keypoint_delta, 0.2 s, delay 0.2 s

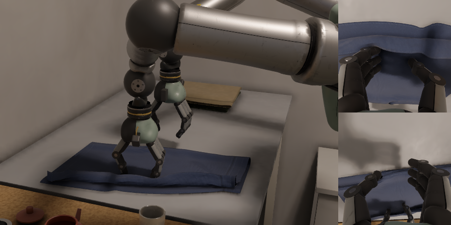R 13 465 1234, 1 100 0, 95 -1 -32, 56, tips 0 -38 145, 23 36 146, 0 36 146, -23 36 147. L -63 507 1030, 0 100 -1, -99 0 10, 57, tips 0 38 145, 23 -37 146, 0 -37 147, -23 -37 146. Base. Camera 1311, 1 32 95, 100 -3 0

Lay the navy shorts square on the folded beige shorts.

R500500500496500502504500499t500499500i500500500m500500500r500500500 L490500471497500503506500499t500500500i500500500m500500500r500500500 B500500500
